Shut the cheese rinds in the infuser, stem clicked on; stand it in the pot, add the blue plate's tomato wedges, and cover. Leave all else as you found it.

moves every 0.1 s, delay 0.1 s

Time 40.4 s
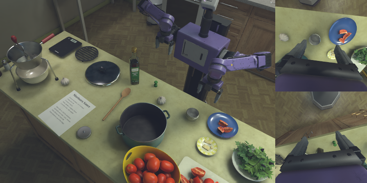C548 R545735551500600500574500433094e515696628 L597733448500600500574500433094e671698484

hold
R500498500 L500498500
R500494500e500494500 L500494500e500494500
R500487500e500487500 L500487500e500487500
R500479500e500479500 L500479500e500479500
R500472500e501473500 L500472500e499473501
R500467500e502470500 L500467501e499470502
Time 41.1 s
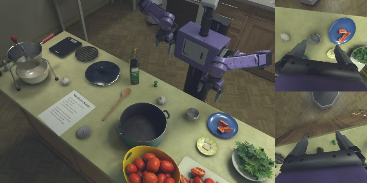C548 R545731551500600500574500433094e515690628 L597729448500600500574500433094e670692484

R500468500e502470500 L500467500e499470501
R500470501e501471500 L500469500e500471501
R500471501e500472500 L500471500e500472500
R500471500e500472500 L500472500e500472500
R500471500e500472500 L500471500e500472500
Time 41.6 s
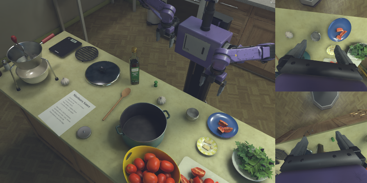C548 R545718551500600500574500433094e515679628 L597716448500600500574500433094e670681484

R500473500e500472500 L500473500e500472500
R500473500e500472500 L500473500e500472500
R500473500e500472500 L500473500e501472500
R500472500e500472500 L500471500e500472500
R500472500e500472500 L500471501e500472500
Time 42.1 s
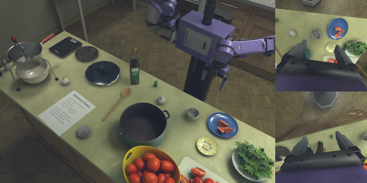C548 R545707551500600500574500433094e515667628 L597705448500600500574500433094e670670484

R500472500e500472500 L500472501e500472500
R500472500e500472500 L500473501e500472500
R500474500e499473500 L500474500e501473499
R500478500e497474500 L500478500e502474498
R500484501e497480500 L500484500e502480498
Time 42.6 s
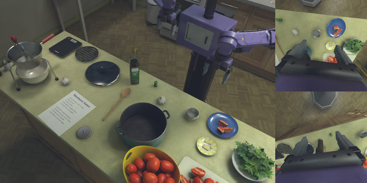C548 R545696551500600500574500433094e515656628 L597694448500600500574500433094e670659484

L500491500
hold
hold
hold
B500500498
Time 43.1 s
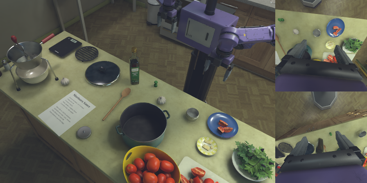C548 R545694551500600500574500433094e514654628 L597691448500600500574500433094e671656484

B500500488
B500500471
B500500453
L497499502 B500500440
B500500433
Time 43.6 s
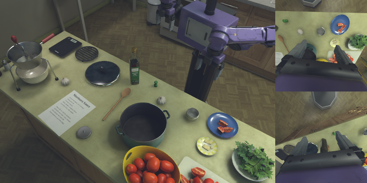C548 R541693561500600500566500425094e520654641 L581691452500600500566500425094e658656479

R499500502 B500500432
B500500436
B500500446
L501500499 B500500460
R501499499 B500500478
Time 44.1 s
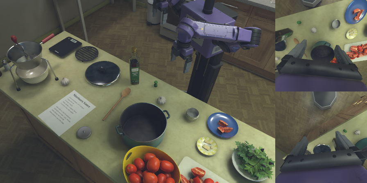C548 R536693580500600500549500413094e532654662 L552691465500600500548500413094e633655475

R501499498 L501500498
L502500498
hold
hold
hold
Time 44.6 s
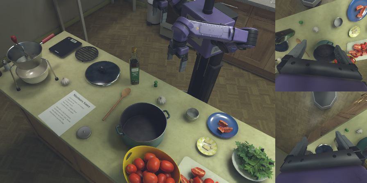C548 R536693580500600500548500412094e533653663 L550691466500600500547500412094e632656475

hold
hold
hold
hold
L507511489500499501460
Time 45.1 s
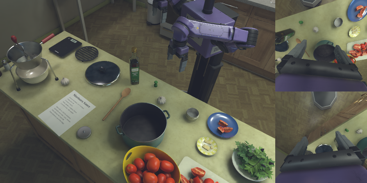C548 R536693580500600500548500412094e533653663 L550691466500600500547500412094e632656475

L514522478499498501460
L522534464499496502460
L527541456499495502484e529532477
L530546451499495502500
L531548450499495502500
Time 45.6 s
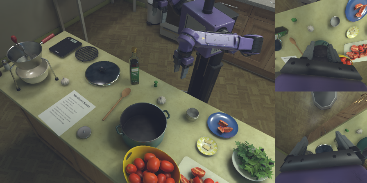C548 R536693580500600500548500412094e533653663 L558703453498600499552500414045e641665468

L531548451499495502500
L531548452498494502500
L531548451498494502500
L531548451498494502500
L531548450498495502500e520537492
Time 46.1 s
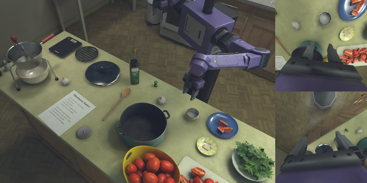C548 R536693580500600500548500412094e533653663 L572724431494600497559501419045e652679462

L531548450498495502500e518535494
L531547450498495502500e516532496
L531547450498494502500
L531547450498494501500
L531548450498494501500
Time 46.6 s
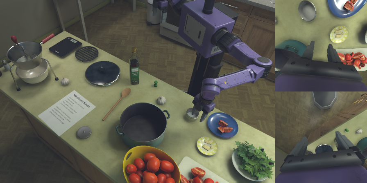C548 R536693580500600500548500412094e533653663 L582741413492600495564501423045e658691460

L530547451498495502500
L529545452497495502500
L525537459497496502500
L520528468
L512516481498498501500
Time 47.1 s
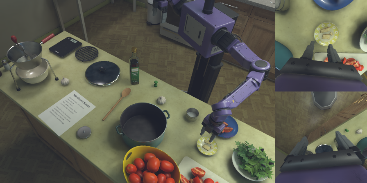C548 R536693580500600500548500412094e533653663 L593759396491599492568501427045e657695460

L505507490
hold
hold
hold
L502511502498501502500
L503522504496502505500
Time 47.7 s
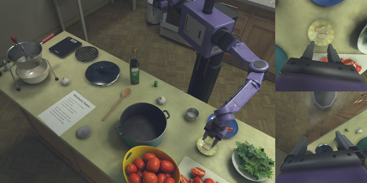C548 R536693580500600500548500412094e533653663 L595760393490599491569500428045e657695460

L502532504495503506500
L500533502
L498529500497502503500
L497522498
L497516498
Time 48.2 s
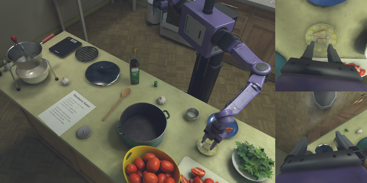C548 R536693580500600500548500412094e533653663 L595772394484598486567500426045e660699460

L498512498
hold
L500504500
hold
L500500500500500500497
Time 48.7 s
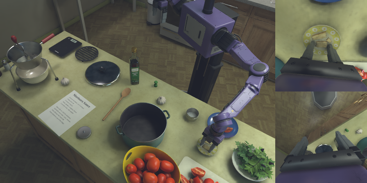C548 R536693580500600500548500412094e533653663 L594776393484598486567500426045e659699460

L500500500
L500500500500500500497
hold
L500500500500500500497
hold
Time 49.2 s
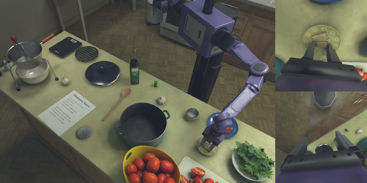C548 R536693580500600500548500412094e533653663 L595776393484598486567500426040e659699460

hold
hold
L499483503
L497467508
L493456522501500499500
L489457538503500497500
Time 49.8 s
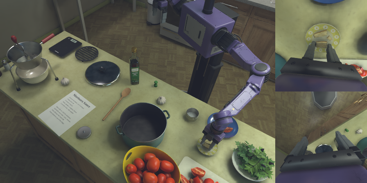C548 R536693580500600500548500412094e533653663 L594768395484598486567500426040e662700461

L484468554504500495500
L481481564505500493500
L479492570506500492500
L479498572507500492500
L479500573507500493500
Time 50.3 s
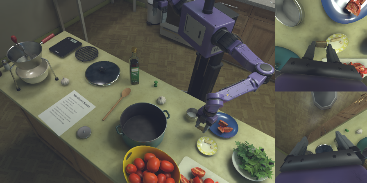C548 R536693580500600500548500412094e533653663 L586760419492599492567499426040e665702462

L480500571507500493500
L483500561506500494500
L488501547505500495500
L493501529504500497500
L497501515
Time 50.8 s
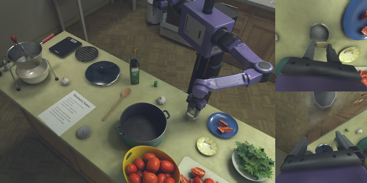C548 R536693581500600500548500412094e533653663 L580760441500600499567499426040e662697461

L499501506
hold
hold
hold
L504506504
L508511506
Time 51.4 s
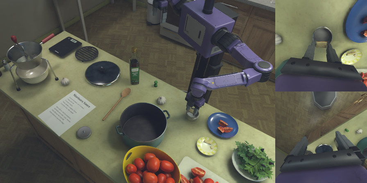C548 R536693580500600500548500412094e533653663 L580760443500600500567500426040e662697461

L509516506
L506516504500500500506
L503512502
hold
hold
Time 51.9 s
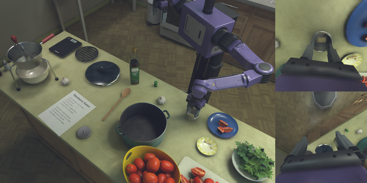C548 R536693580500600500548500412094e533653663 L582766444500600500567500426046e664700461

hold
hold
L502490496500501500500
L503482490500505500500
L508481475500515500500
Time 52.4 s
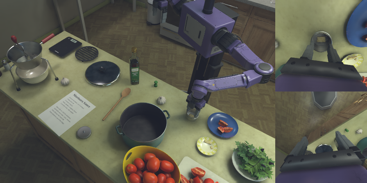C548 R536693580500600500548500412094e533653663 L583764443500600500566500425046e664701462

L513487461500527500479
L518493448500537500500
L521497441500542500500
L522499438500544500500
L522500438499545500500
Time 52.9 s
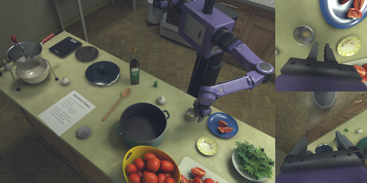C548 R536693580500600500548500412094e533653663 L589760424500600501525501403025e664700462

L521500439499544500500
L520500443499542500500e482489495
L516499452499535500500e481491495
L512499463499527500500
L507500477499516500500
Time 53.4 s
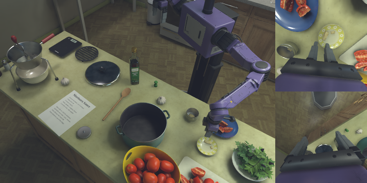C548 R536693580500600500548500412094e533654663 L596760403500600501473501404025e657696460

L503500489499508500500
L501500496499503500500
hold
L500500500
hold
L501506500505500498500
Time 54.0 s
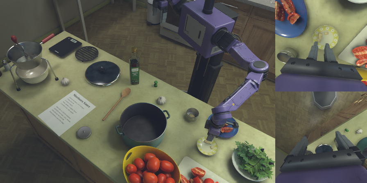C548 R536693580500600500548500412094e533654663 L597760400500600500466500406025e656695459

L503516499515500494500
L503525500520500492500
L500531501518500493500
L499530503512500496500
L500524504
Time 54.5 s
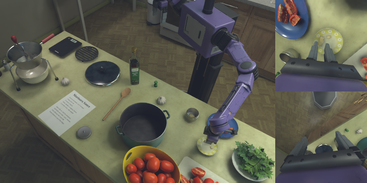C548 R536693580500600500548500412094e533654663 L598770400508598520467522408025e639695457

L502517504
L502513503
L501510502500500500497
hold
L500503501500500500497
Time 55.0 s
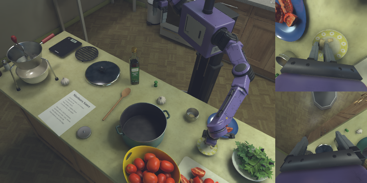C548 R536693580500600500548500412094e533654663 L599775402509597522467524409022e637697457

hold
L501499501500500500497
L501499500
L500500500
hold
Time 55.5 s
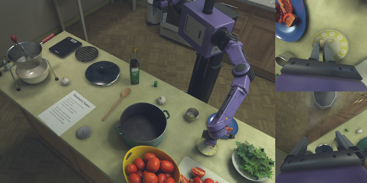C548 R536693580500600500548500412094e533654663 L599775402509597523467524409017e637697457

hold
hold
hold
L499484502497500501500
L497469505493500503500
L492458517488500505500e557487506
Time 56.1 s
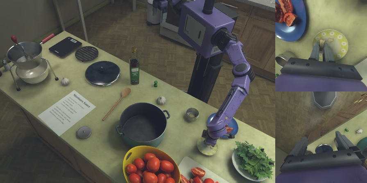C548 R536693580500600500548500412094e533654663 L598772402508598520467522408017e640695457

L485458533484500506500e568500510
L478468548484500506500e564514512
L473481558486500506500
L471492564
L471497567496500502500
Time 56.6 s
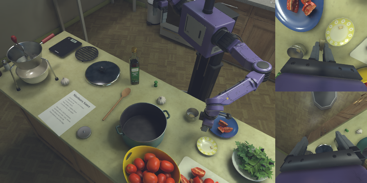C548 R536693581500600500548500412094e533653663 L591760419500600501466501406017e663699461

L473499568
L475500566
L480500557
L485501544
L491501527
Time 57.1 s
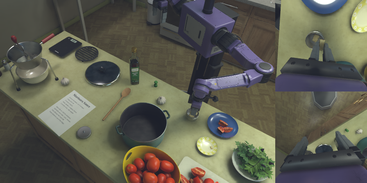C548 R536693581500600500548500412094e533653663 L581760443500600499466499406017e663699461

L495502514
hold
hold
hold
hold
L506504499
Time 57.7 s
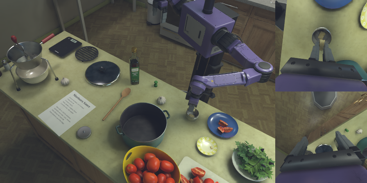C548 R536693580500600500548500412094e533653663 L580760447500600500466500406017e662698461

L510509497
L511513497
L509514497
L505514499
L502514499
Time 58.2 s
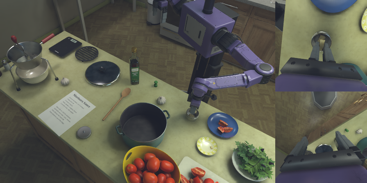C548 R536693580500600500548500412094e533653663 L583765446500600500466500406017e665702462

L500515500
L500516500500500500506
L500513500
hold
hold
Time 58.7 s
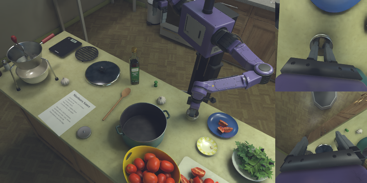C548 R536693580500600500548500412094e533653663 L583770446500600500466500406023e665702462

hold
hold
L500485500
L501472497
L504463488500499500500
L509465476500496500500
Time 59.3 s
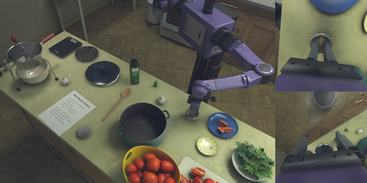C548 R536693580500600500548500412094e533653663 L583764445500600500466500406023e666702462

L513477460500493500500
L518489447500490500500
L520498439500488500500
L521502435500487500500
L522504435500487499500
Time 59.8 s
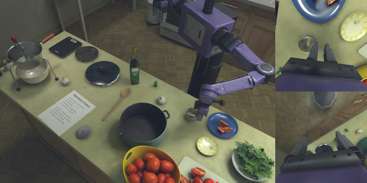C548 R536693580500600500548500412094e533653663 L590759425499600501479501402023e665701462

L522504435499487499500
L521504436499487500500
L520503439499488500500
L516502448499490500500
L512502460499492500500
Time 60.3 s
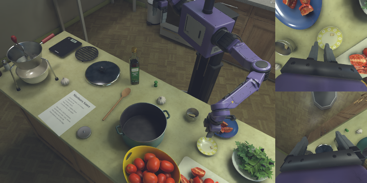C548 R536693580500600500548500412094e533653663 L598760401500600501495501400023e656694460

L507501475
hold
hold
hold
hold
hold
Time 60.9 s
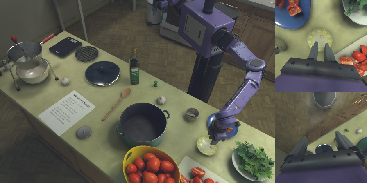C548 R536693580500600500548500412094e533653663 L600760394500600501499501400023e652692459

L500512500496500499500
L501523500492499499500e512511501
L501533500492500499500e512513502
L501534499493500500500
L500529499
L500523499
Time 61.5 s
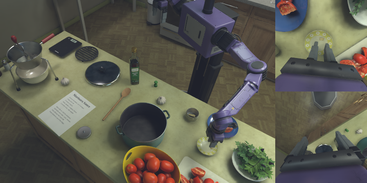C548 R536693580500600500548500412094e533653663 L600770394501600492500492400023e654696459

L499517499
L500512499
L500508499
hold
hold
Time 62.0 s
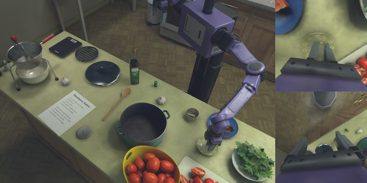C548 R536693580500600500548500412094e533653663 L600776394500600491500491400023e653697459

L500500501500500500497
hold
L500500500500500500497
hold
L500500500500500500497
